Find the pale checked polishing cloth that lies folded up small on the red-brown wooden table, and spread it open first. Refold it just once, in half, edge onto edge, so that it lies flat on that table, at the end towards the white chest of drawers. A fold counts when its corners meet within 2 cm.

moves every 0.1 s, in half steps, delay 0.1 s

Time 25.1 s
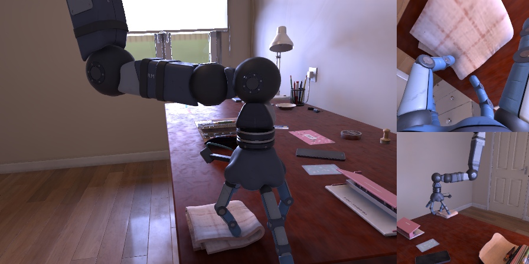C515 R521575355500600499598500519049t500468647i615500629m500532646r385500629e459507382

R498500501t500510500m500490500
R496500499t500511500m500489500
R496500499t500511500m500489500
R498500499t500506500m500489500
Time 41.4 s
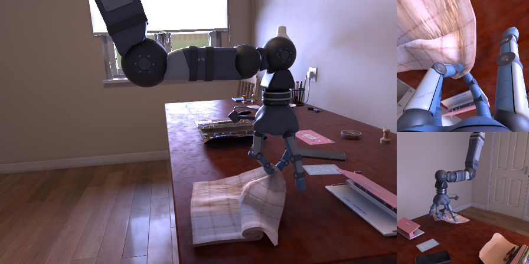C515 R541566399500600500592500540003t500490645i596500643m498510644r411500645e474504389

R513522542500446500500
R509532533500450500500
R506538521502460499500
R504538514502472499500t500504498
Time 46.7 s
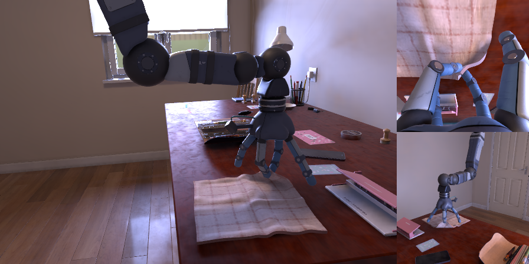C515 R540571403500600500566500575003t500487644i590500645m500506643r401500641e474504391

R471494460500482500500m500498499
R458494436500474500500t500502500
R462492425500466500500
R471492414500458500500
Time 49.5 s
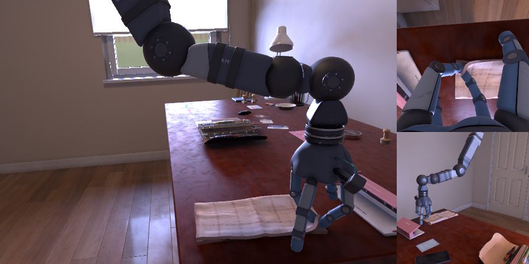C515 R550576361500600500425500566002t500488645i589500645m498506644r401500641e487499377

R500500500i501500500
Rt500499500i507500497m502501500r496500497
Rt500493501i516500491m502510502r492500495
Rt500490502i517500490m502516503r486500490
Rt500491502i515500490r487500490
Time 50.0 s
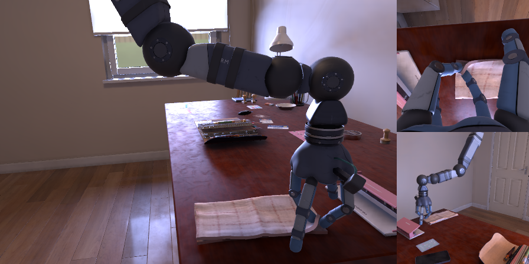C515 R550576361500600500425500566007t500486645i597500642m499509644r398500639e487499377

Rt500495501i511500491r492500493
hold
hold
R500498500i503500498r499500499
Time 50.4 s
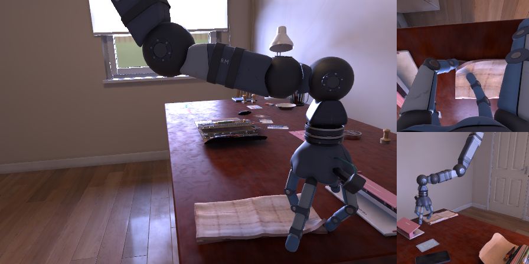C515 R550576361500600500425500566029t500477647i611500632m500522647r387500630e487499377

R500480500
R500460500t500499500i504500497m500502500
R498444501499500496500t500495500m500505500
R494436502498500494500t500492500m500508500
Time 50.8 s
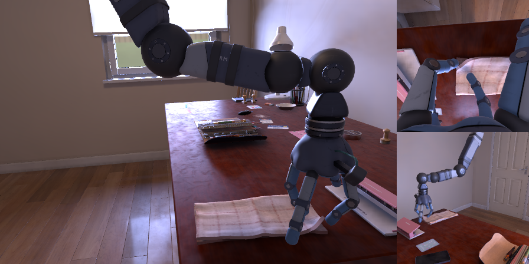C515 R550571361500600500425500566030t500477647i614500630m500523647r386500629e486499377

R483428505497500490500t500492500m500509500
R469418508496500486500
R457420511496500485500
R457430511496500486500
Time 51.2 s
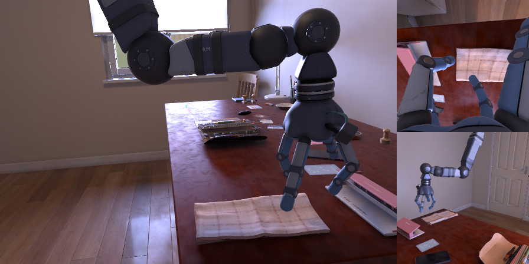C515 R547555362508600498425507566047t500468647i613500630m500532647r386500629e478503379

R469452508498500492500
R485480504
R498496501
hold
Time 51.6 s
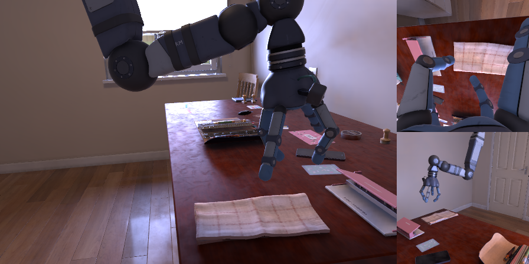C515 R541545363515599496426514566049t500467647i613500630m500533647r386500629e470505381

hold
hold
hold
hold
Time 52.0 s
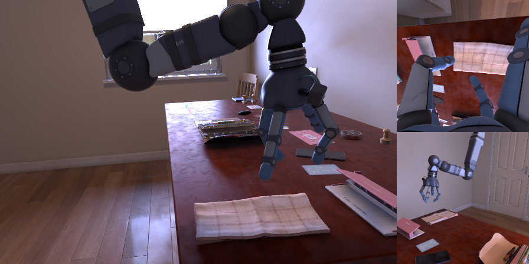C515 R541545363515599496426514566049t500467647i613500630m500533647r386500629e470505381

hold
hold
hold
hold
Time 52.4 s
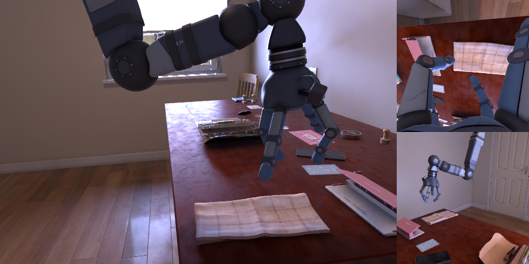C515 R541545363515599496426514566049t500467647i613500630m500533647r386500629e470505381

hold
hold
hold
hold
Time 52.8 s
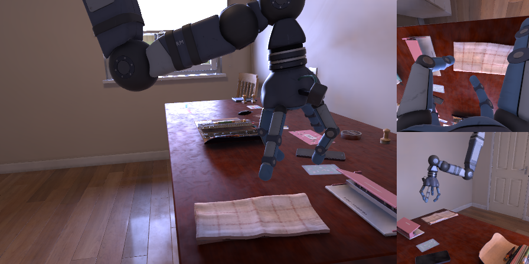C515 R541545363515599496426514566049t500467647i613500630m500533647r386500629e470505381

done
